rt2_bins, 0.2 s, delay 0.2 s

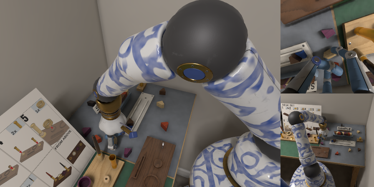R 480 -107 31, 1 0 -100, 90 43 1, 31, tips 0 28 102, 18 9 148, -18 10 148. Base. Camera 348 259 606, 8 -73 -67, -100 -9 -2

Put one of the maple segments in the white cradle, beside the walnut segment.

0 114 98 148 128 127 185 226 128 128 128 128 128 128 128 128 128 128 128 128
